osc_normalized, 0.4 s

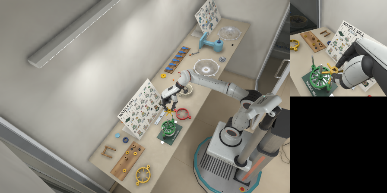R 518 126 252, -16 33 -93, 91 42 0, 9, tips 22 45 176, 22 87 178, 10 64 89, -14 61 80, -31 59 73. Base. Camera 88 814 1527, 41 -44 -80, -85 -50 -16

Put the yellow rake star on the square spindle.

[-0.082, 0.245, 0.001, -0.001, 0.007, 0.041, 1.00, 0.000, 0.000, 0.000, 0.000, 0.000, 0.000, 0.000, 0.000, 0.000, 0.000, 0.000, 0.000, 0.000, 0.000, 0.000, 0.000, 0.000, 0.000]
